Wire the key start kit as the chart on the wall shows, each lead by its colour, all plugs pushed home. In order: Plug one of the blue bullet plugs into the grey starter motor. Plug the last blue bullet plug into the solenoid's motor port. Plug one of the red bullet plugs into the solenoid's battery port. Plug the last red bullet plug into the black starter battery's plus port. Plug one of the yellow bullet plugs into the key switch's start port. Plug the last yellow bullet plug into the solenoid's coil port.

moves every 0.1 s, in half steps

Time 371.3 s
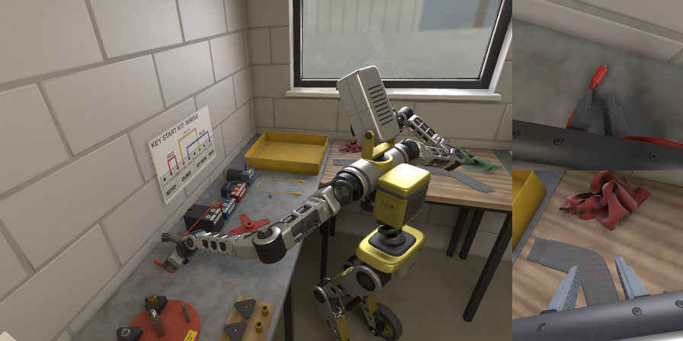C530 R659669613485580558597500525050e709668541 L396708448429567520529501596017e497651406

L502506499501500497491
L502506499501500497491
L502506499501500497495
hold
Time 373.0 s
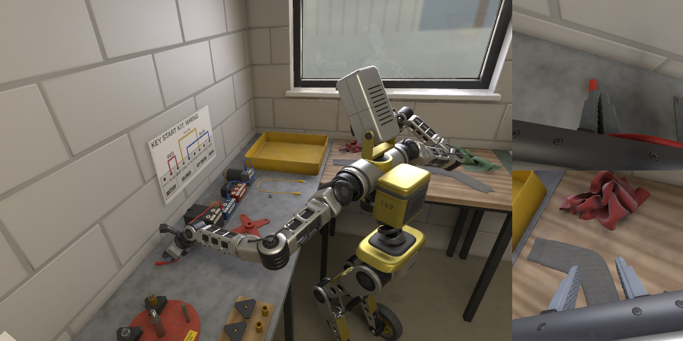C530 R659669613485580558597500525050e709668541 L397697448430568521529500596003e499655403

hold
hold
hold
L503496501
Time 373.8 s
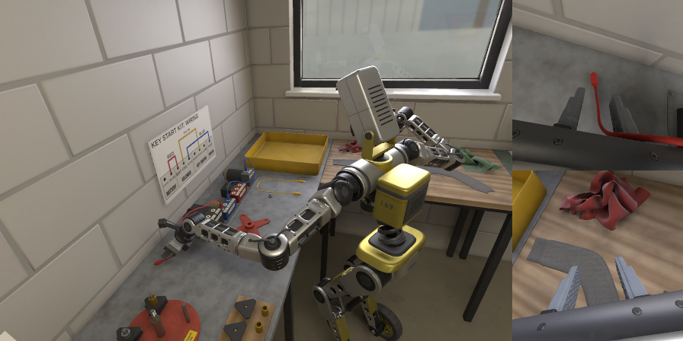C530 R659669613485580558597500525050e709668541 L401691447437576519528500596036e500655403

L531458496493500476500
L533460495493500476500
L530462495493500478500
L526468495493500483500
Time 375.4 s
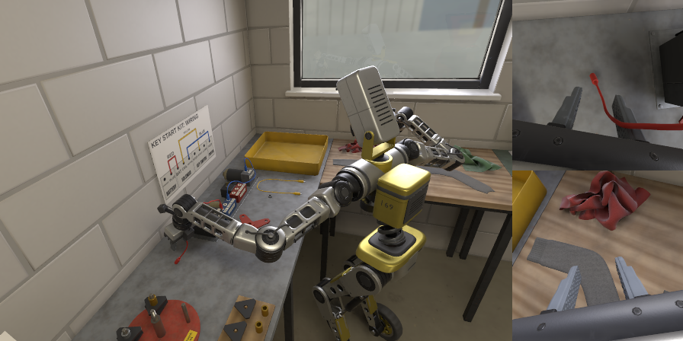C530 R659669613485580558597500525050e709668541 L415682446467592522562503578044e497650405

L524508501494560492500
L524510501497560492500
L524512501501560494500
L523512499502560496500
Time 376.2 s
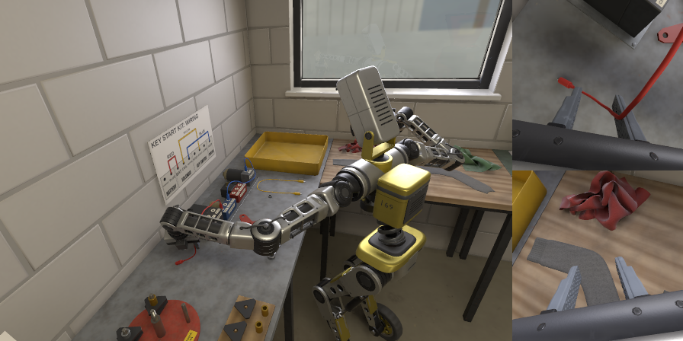C530 R659669613485580558597500525050e709668541 L425687446500592539600499502044e494645408

L514510500508538502500
L512510499506524501500
L507506500503512501500
hold
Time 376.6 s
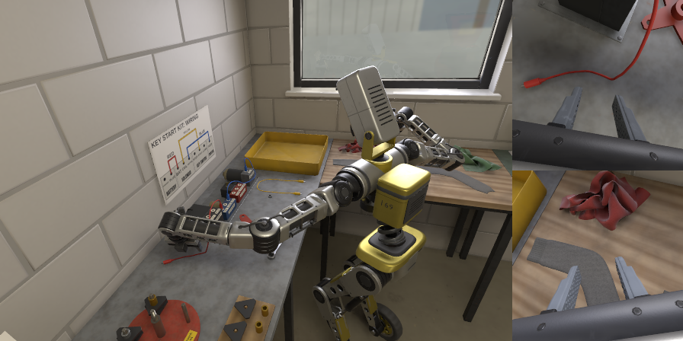C530 R659669613485580558597500525050e709668541 L427689446508590543598500482044e494644409

hold
hold
hold
hold
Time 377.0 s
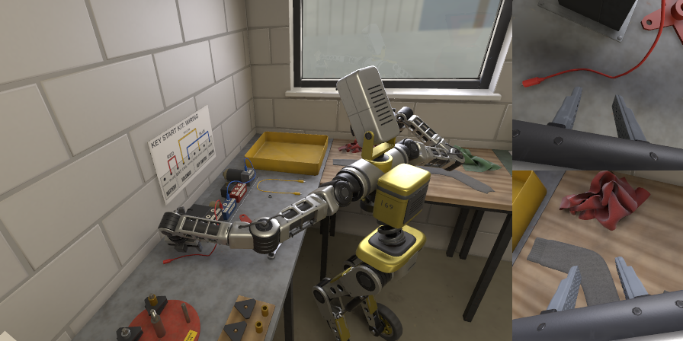C530 R659669613485580558597500525050e709668541 L427689446508590543598500482044e494644409

hold
hold
hold
hold
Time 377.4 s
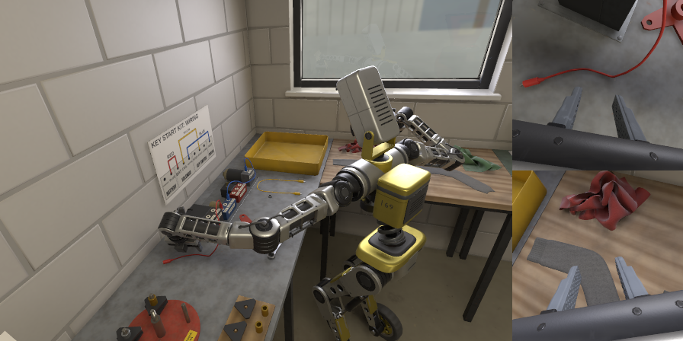C530 R659669613485580558597500525050e709668541 L427689446508590543598500482044e494644409

hold
L491500504496484501500
L478502507488468501504
L471504510483450504500
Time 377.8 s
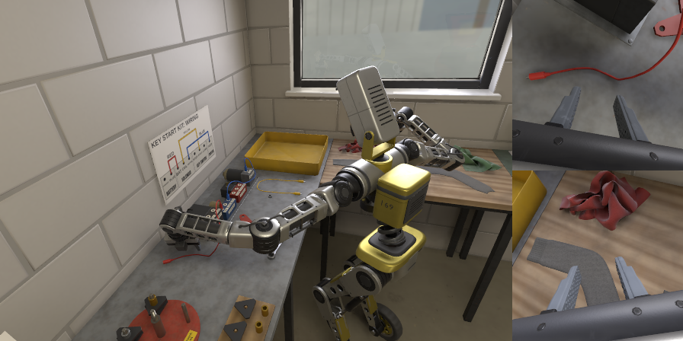C530 R659669613485580558597500525050e709668541 L425689446503592540600500494047e494644409

L468504509482436505500
L467504508486428507500
L465504509489426512500e504506492
L465504509493426514500e506502494
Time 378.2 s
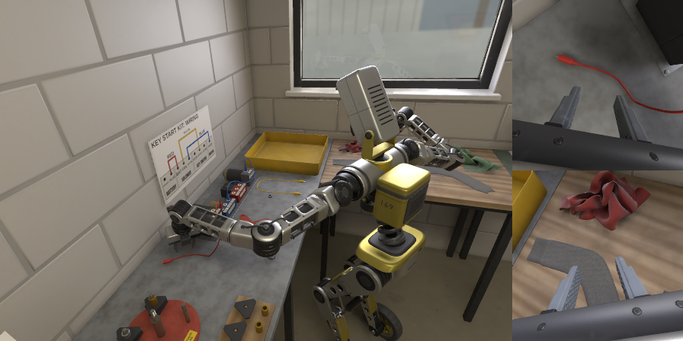C530 R659669613485580558597500525050e709668541 L417690449478595523587508548048e495646408

L467504508497428517500e502500496
L468506507502428521500
L467504508505428523500
L466504506509430525500
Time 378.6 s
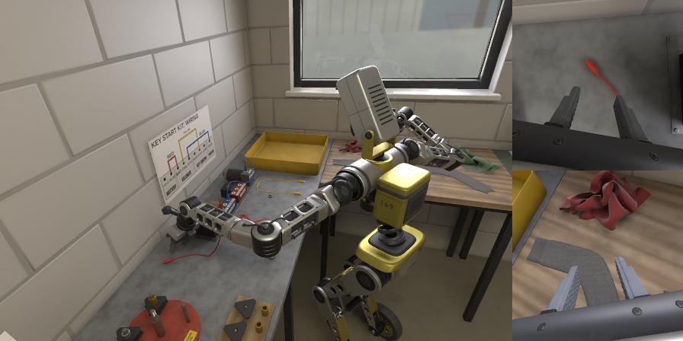C530 R659669613485580558597500525050e709668541 L410691450456590507550517585048e495646407

L468506507512432528500
L470510505517434532500
L470510505520436534500
L472512504523440535500
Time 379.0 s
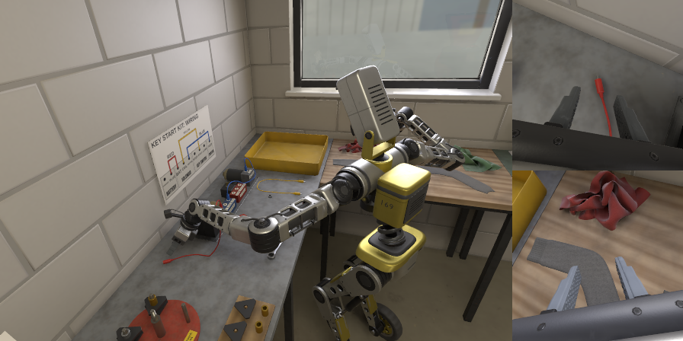C530 R659669613485580558597500525050e709668541 L404692451439579493507514599048e493644409

L473516503523448535500
L479524502517466525500
L484526501509484511500
L490516499
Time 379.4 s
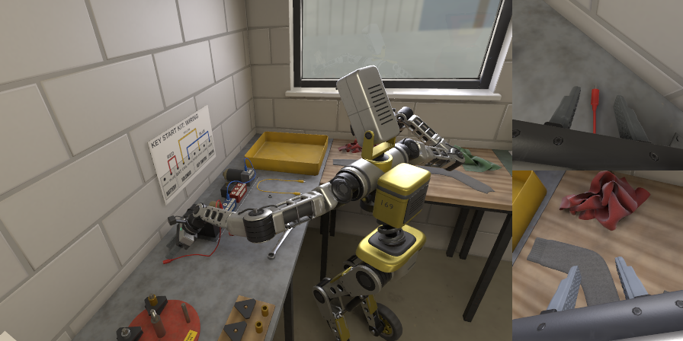C530 R659669613485580558597500525050e709668541 L399697452429568484479500598048e490639414

L497506499
hold
hold
L489520498501502502485
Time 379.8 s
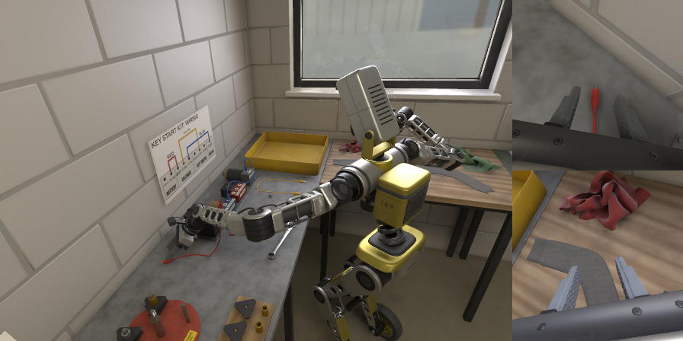C530 R659669613485580558597500525050e709668541 L399698452429568485479500598048e490639415

L481540496501504502480e487480528
L481546496e482476538
L486536500e483478540
L494526499
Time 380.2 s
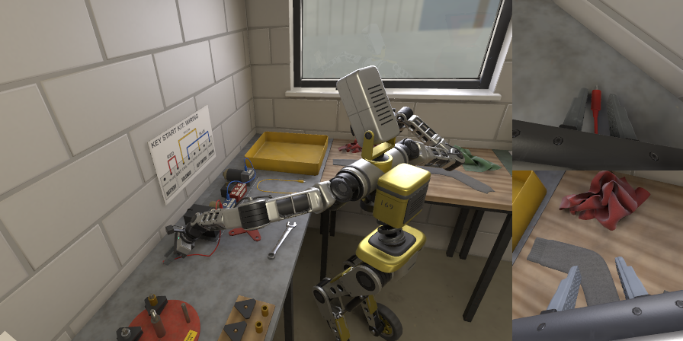C530 R659669613485580557597500525050e709668541 L395706451428568486481500598028e487635422

L499516498
hold
hold
hold
L500500500500500500472
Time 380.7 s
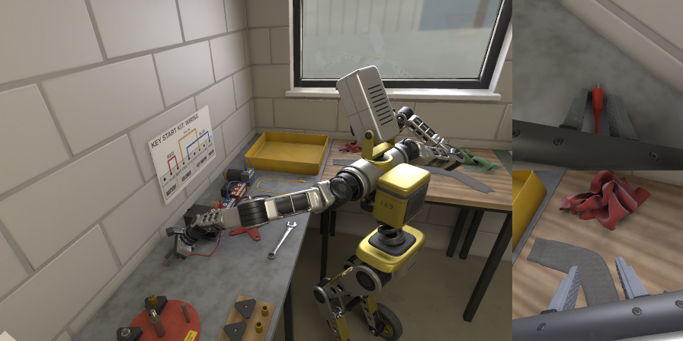C530 R659669613485580558597500525050e709668541 L395708451428568486481500598028e486635423

hold
hold
hold
L500492500
L500480500
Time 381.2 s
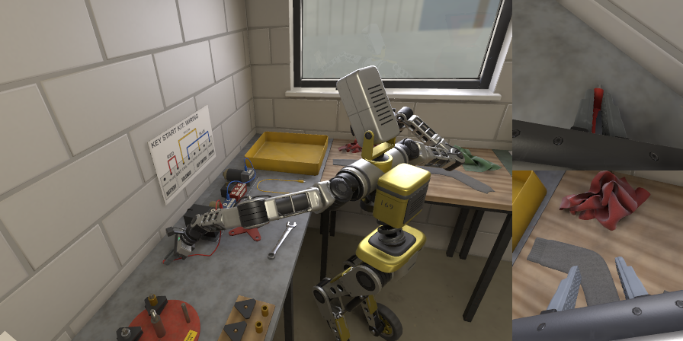C530 R659669613485580558597500525050e709668541 L395708451428568486481500598012e486635423

L503462501
L506442501
L506446501
hold
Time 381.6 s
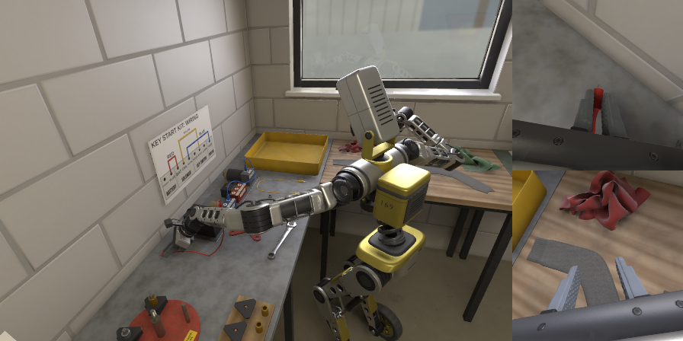C530 R659669613485580558597500525050e709668541 L396698451428568486481499598012e489635417

L500496500
hold
hold
hold
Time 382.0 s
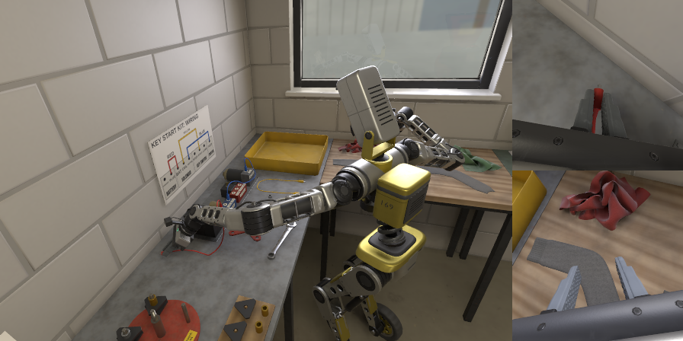C530 R659669613485580558597500525050e709668541 L396697451428568486481500598012e489635417

L509482506492510498500
L519464514481522496500
L525454520468538492500
L528456520457550490500
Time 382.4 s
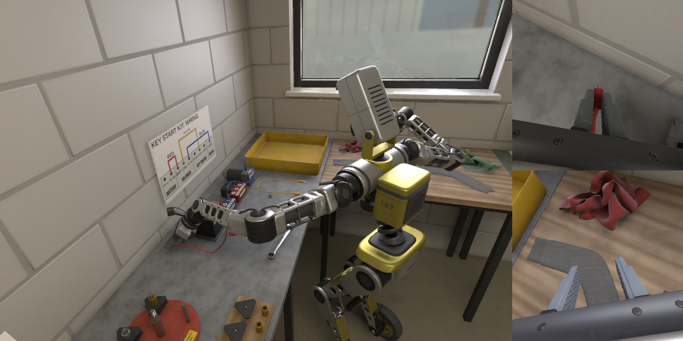C530 R659669613485580557597500525050e709668541 L400690454428569489502517599012e491639412

L529458522452556489500
L529462522451558491500
L529464522451558491500
L530468523452558493500
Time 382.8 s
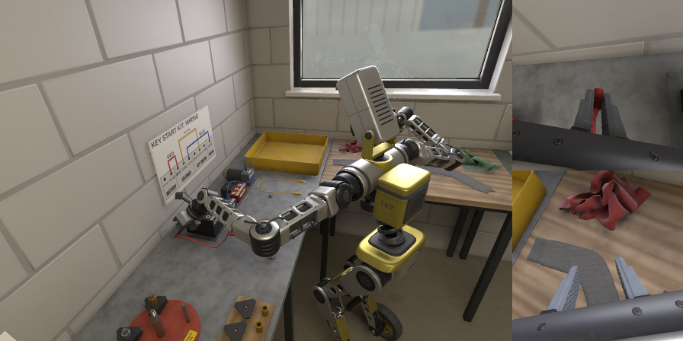C530 R659669613485580558597500525050e709668541 L407682459429570495542548577012e494647409

L531470525451560494500
L534472526452560496500
L535474527452560496500
L537476526453560498500
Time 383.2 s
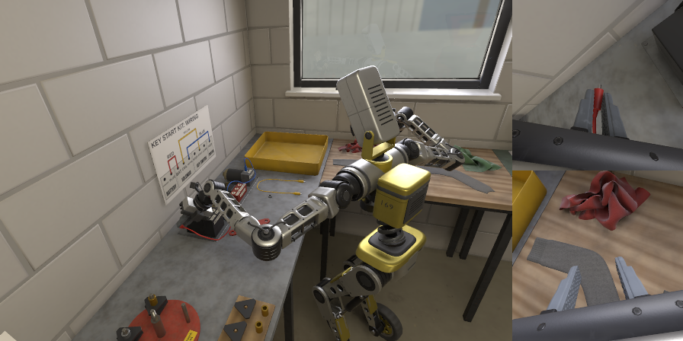C530 R659669613485580558597500525050e709668541 L414676465430571501568566531012e495650408

L538478528453560498500
L538482528454560499500
L537482531453560502500
L539486530453560502500
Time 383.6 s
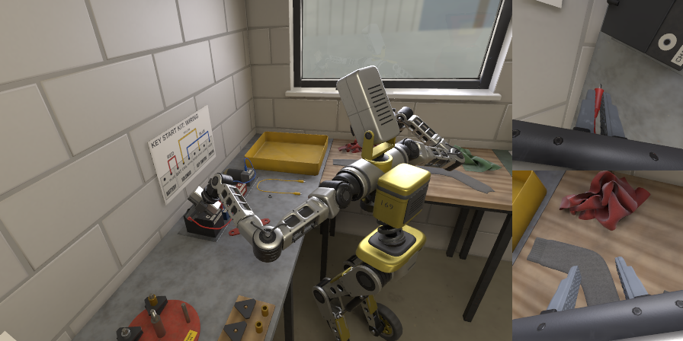C530 R659669613485580558597500525050e709668541 L422672471431572507569568476010e496651407

L540488531453560502500
L540490531454560504500
L540492531456560505500
L541494530454560506500
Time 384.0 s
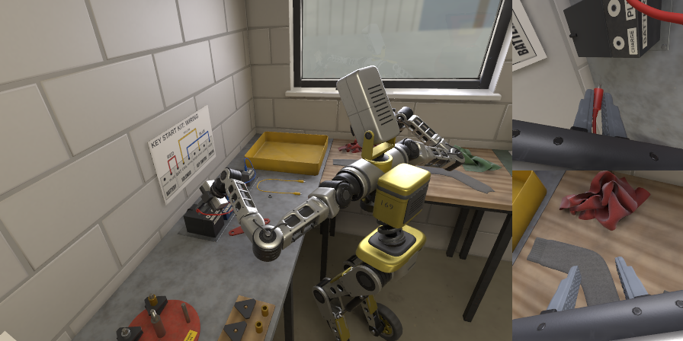C530 R659669613485580558597500525050e709668541 L431670477433573512546554429012e495650407

L541496533455562508500
L539496534456562510500
L538498535456560510500
L537500538457560511500
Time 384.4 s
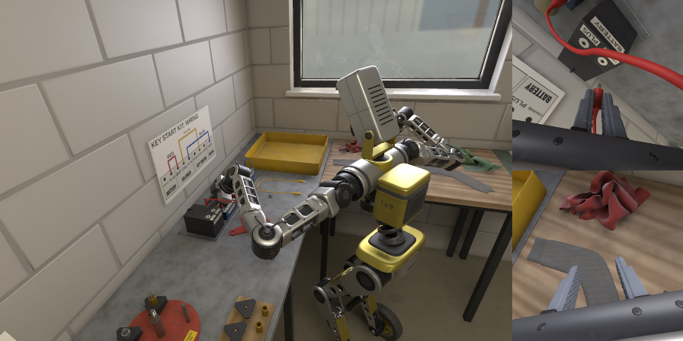C530 R659669613485580558597500525050e709668541 L439669485434573518504527404012e495648408

L534508545457560511500
L529516551460558512500
L506530556471542510500
L485544553483524507500
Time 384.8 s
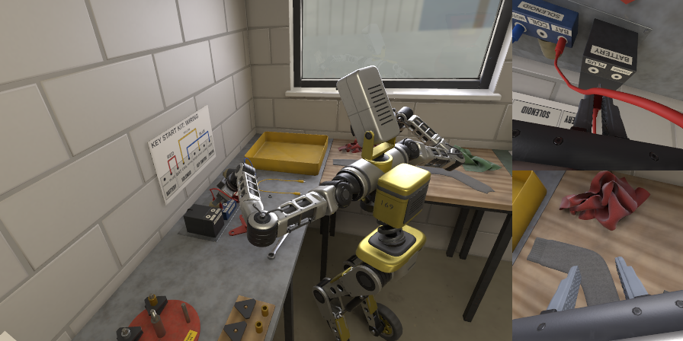C530 R659669613485580558597500525050e709668541 L443674495436573523468501405012e492639411

L474538537492510503500e483456533
L476524518
L486512504
hold
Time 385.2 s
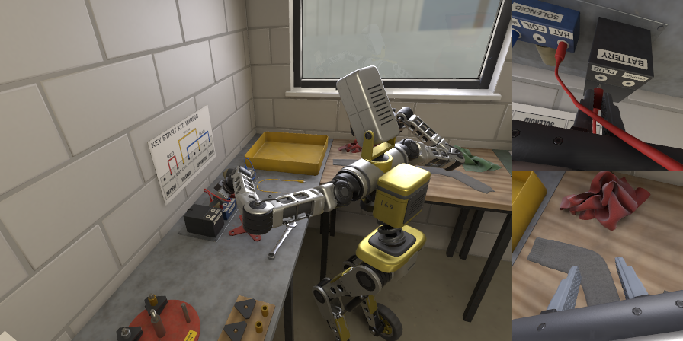C530 R659669613485580558597500525050e709668541 L439678499436573523465499406012e490633416

hold
hold
hold
hold
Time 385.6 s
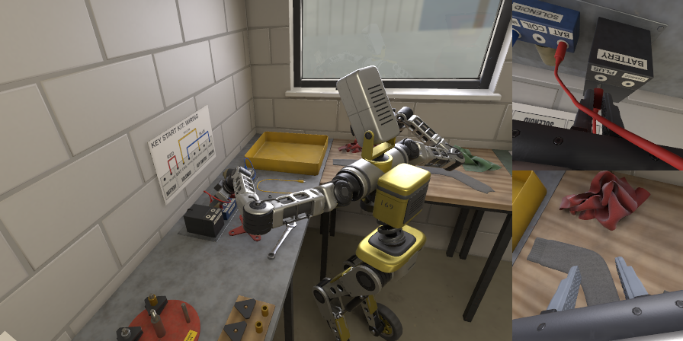C530 R659669613485580558597500525050e709668541 L439678499436573523466500406012e490633416

hold
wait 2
L498506501
L498512501
L500516500503502501500
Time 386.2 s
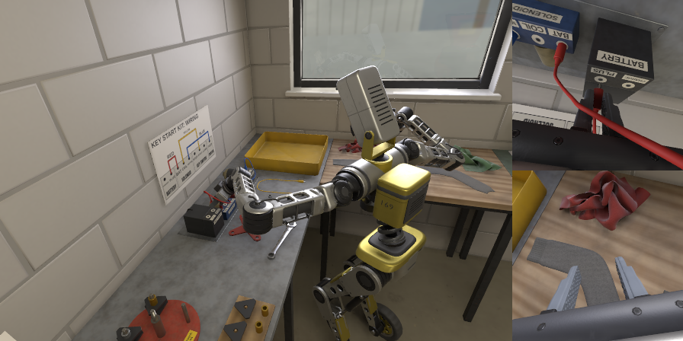C530 R659669613485580558597500525050e709668541 L439680499436573523466499406012e490633416

L500516500
L500516500500500500500
L500516500
L503524501
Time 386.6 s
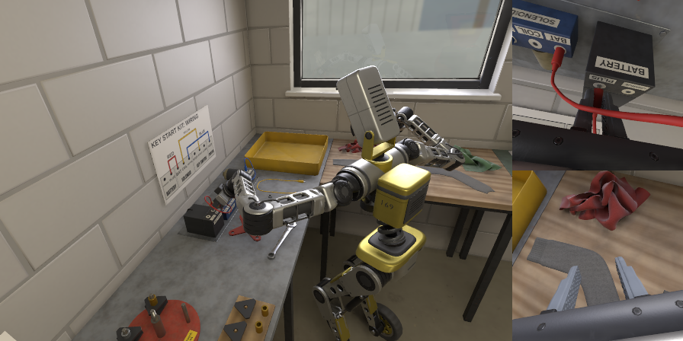C530 R659669613485580558597500525050e709668541 L439682499435572524465500406012e490634416

L502528499
L502526499
hold
L500506500
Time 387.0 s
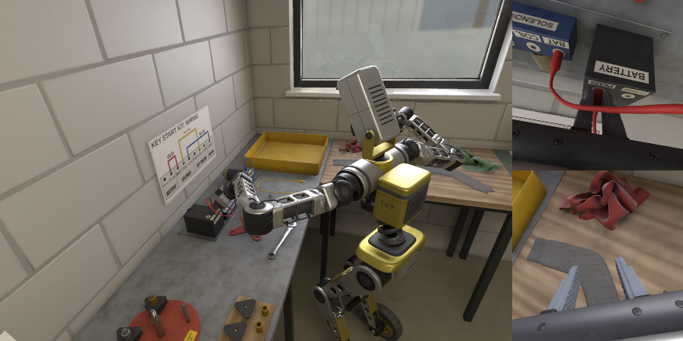C530 R659669613485580558597500525050e709668541 L439684499434571524465500406012e490634416

L500496500
L501494502
hold
L503494501
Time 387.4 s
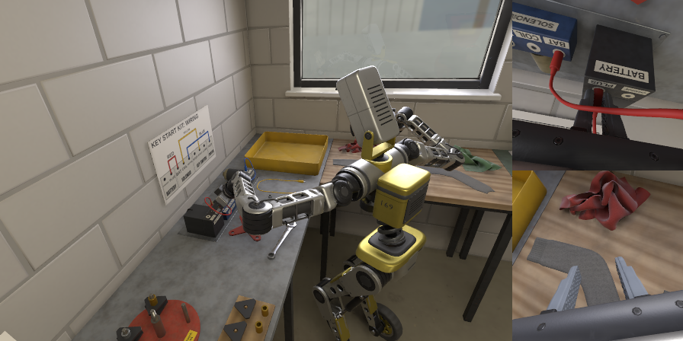C530 R659669613485580557597500525050e709668541 L439684499436573524465500406012e490634417

hold
L503494501500500500514
L503494501500500500510
L502498499
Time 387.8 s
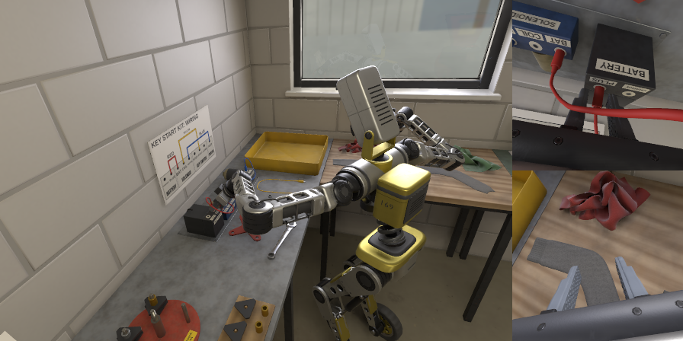C530 R659669613485580558597500525050e709668541 L439683499436573524465500406022e490633416

hold
L501500497
L513486494
L531470489
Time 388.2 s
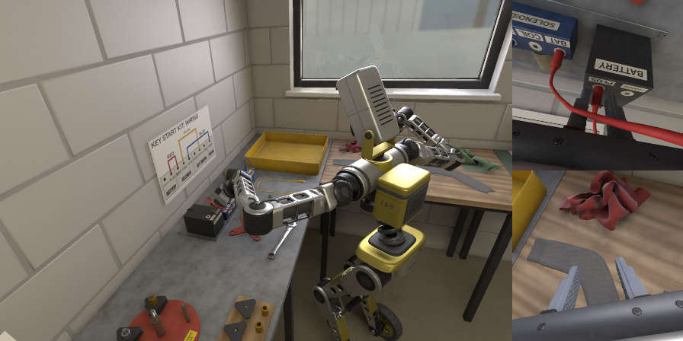C530 R659669613485580558597500525050e709668541 L439682499436573524465500406022e490634415

L554450484
L571438480500500500525
L578436480
L577444483
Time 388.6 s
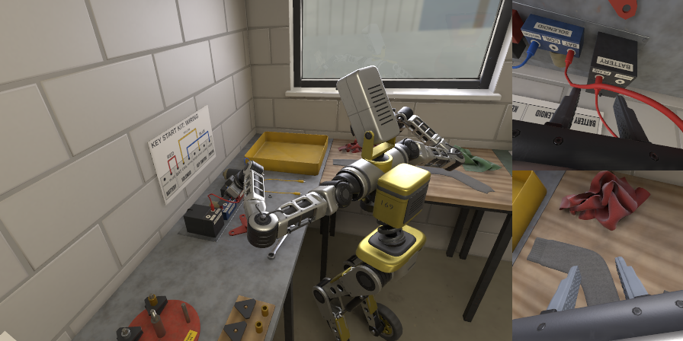C530 R659669613485580557597500525050e709668541 L453670495436573524465500406047e493641410

L562462488
L541480492
L519492497
hold
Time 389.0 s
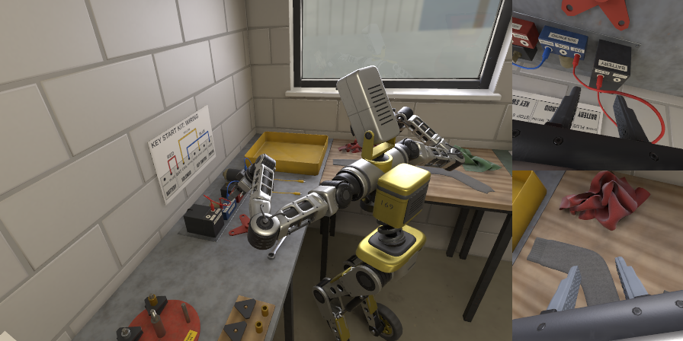C530 R659669613485580557597500525050e709668541 L463664493436573524465500406047e493641410

hold
hold
hold
hold
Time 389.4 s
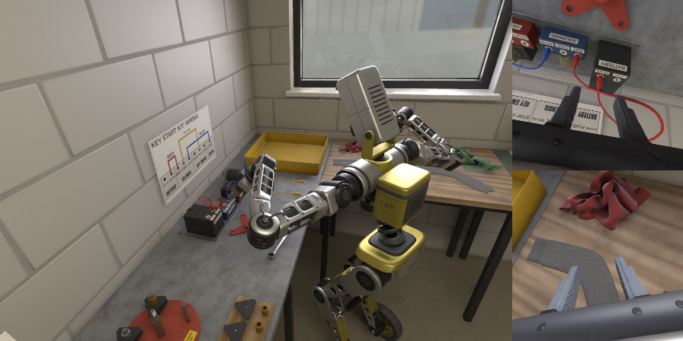C530 R659669613485580558597500525050e709668541 L463664493436573524465500406047e493641410

hold
hold
hold
hold
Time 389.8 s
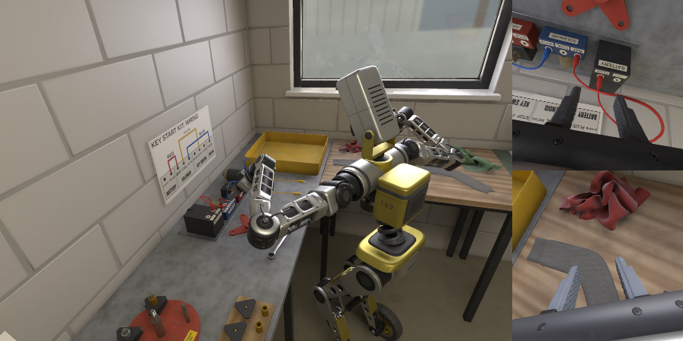C530 R659669613485580558597500525050e709668541 L463664493436573524465500406047e493641410

hold
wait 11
Le501504497
Le496526505
L501500502500502500500e500500500
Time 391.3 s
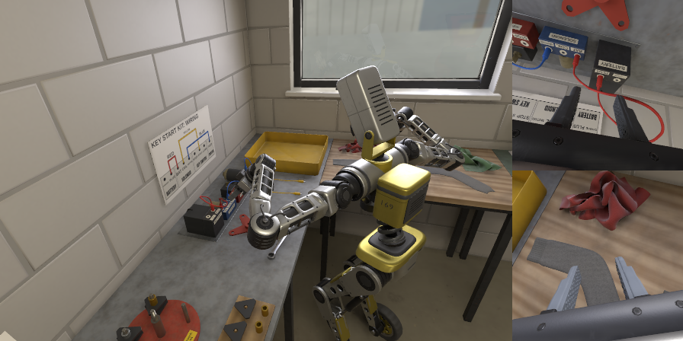C530 R659669613485580558597500525050e709668541 L463664493436573524465500406047e493641410

L515502516500512500500e500496500
L534506533500524500500e498488504
Re501498497 L555510555500538500500e480578539
L571514571499548496500e471618565
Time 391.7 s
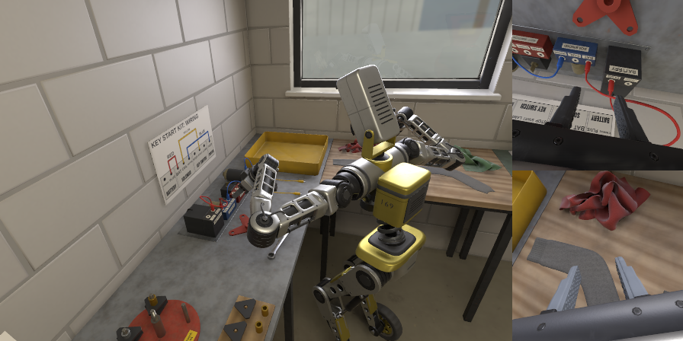C530 R659669613485580557597500525050e709667541 L467665496439573530456500410047e493641410

L586516590495546489500
L603516612491544482500
L613508627484536479500
L622508633476526468500e435552732
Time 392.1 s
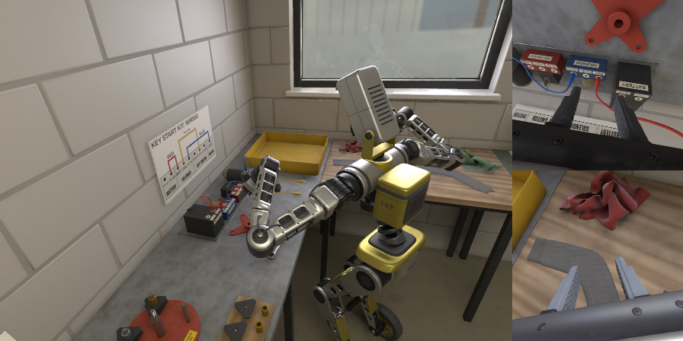C530 R659669613485580558597500525050e709668541 L473669500448578535449504414047e489660421

L625508631465516458500e440486724
L619510615461504452500e456440699
L607514597457492447500e476430667
L591516579462486446500e495438630
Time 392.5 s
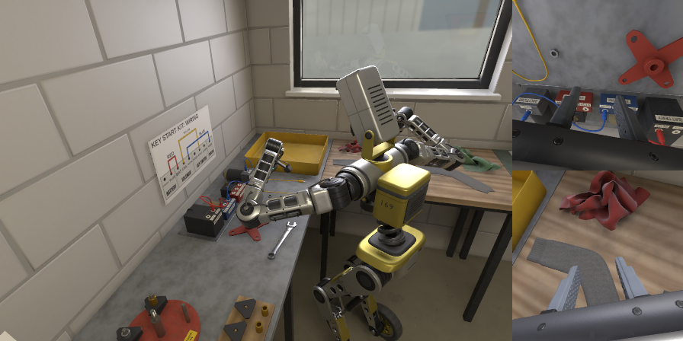C530 R659669613485580558597500525050e709668541 L495673523479596517447503415047e481655456

L575520566470484451500e507458594
L567524559476484449500e511468572
L569524560479484449500e514472561
L569528560479486449500e517478558
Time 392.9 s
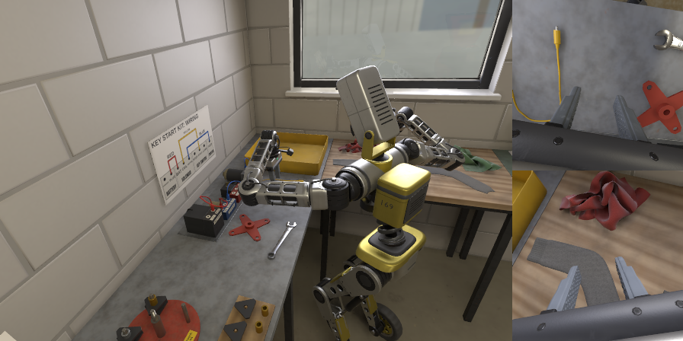C530 R659669613485580558597500525050e709668541 L511678537514599496458502409047e484647474

L567532559479486449500e521484561
L564538556480484448500e524512554
L563544552483484449500e528542553
L558556541485488455500e529556543
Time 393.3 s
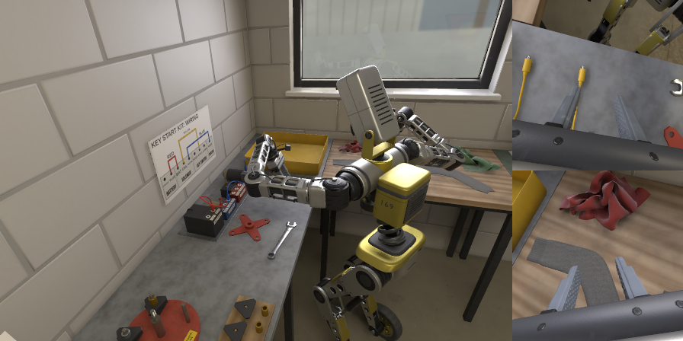C530 R659669613485580558597500525050e709668541 L525686548550585484468501405047e489649486

L549564530488492464500
L533558517493496478500
L517542508498498489500
L507520503501500497500
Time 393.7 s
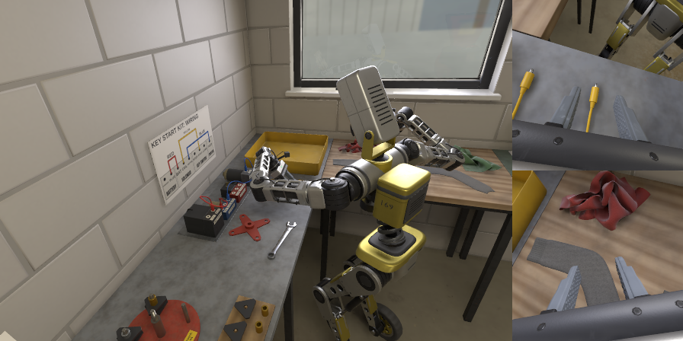C530 R659669613485580558597500525050e709668541 L532697553565574481472500404047e493658491

L502508499
hold
hold
L511520498500500500484
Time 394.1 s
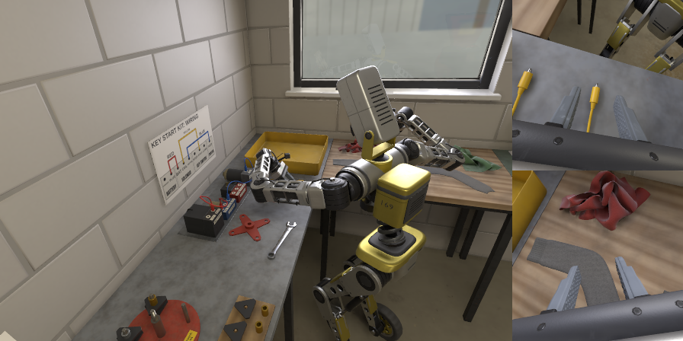C530 R659669613485580558597500525050e709668541 L533698553565574481472500404047e494659491

L518538495500502500479
L518544495
L512538497
L508528497
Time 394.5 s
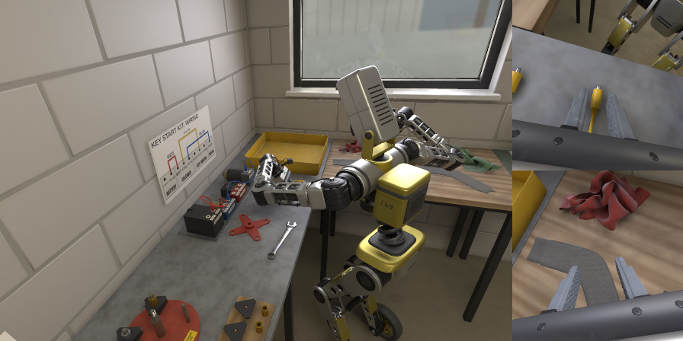C530 R659669613485580558597500525050e709668541 L536706552565574480471500404026e495663491

L503518498
hold
hold
L498500501500500500473
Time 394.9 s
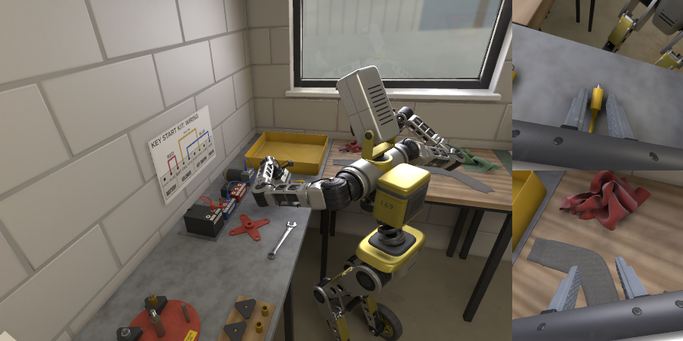C530 R659669613485580558597500525050e709668541 L536708552565574480471500404026e495664491

hold
hold
hold
L500498500
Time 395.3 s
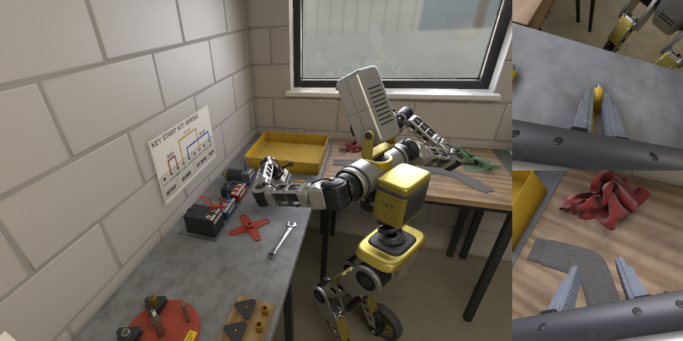C530 R659669613485580558597500525050e709668541 L536708552565574480471500404012e495664491

L500486500
L500470500
L497450502
L494440502
